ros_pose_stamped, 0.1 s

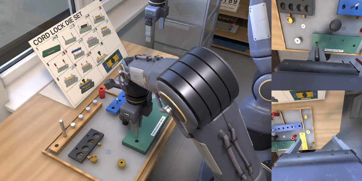R 522 -306 211, 0 0 -100, 0 -100 0, 110. L 397 90 110, 0 0 -100, -2 -100 0, 11. Base. Camera 147 561 740, 35 -65 -67, -88 -47 0
right_pose: {position: {x: 0.5222, y: -0.3064, z: 0.2115}, orientation: {x: 1.000, y: 0.000, z: -0.001, w: 0.000}}
right_gripper: {position: 0.1100}
left_pose: {position: {x: 0.3966, y: 0.0901, z: 0.1100}, orientation: {x: -1.000, y: 0.009, z: 0.001, w: 0.001}}
left_gripper: {position: 0.0111}
base: {forward: 0.0000, left: 0.0000, turn_left: 0.000}

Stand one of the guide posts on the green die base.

left_pose: {position: {x: 0.3956, y: 0.0900, z: 0.1033}, orientation: {x: -1.000, y: 0.007, z: 0.001, w: 0.001}}
left_gripper: {position: 0.0002}
base: {forward: 0.0001, left: 0.0002, turn_left: 0.000}
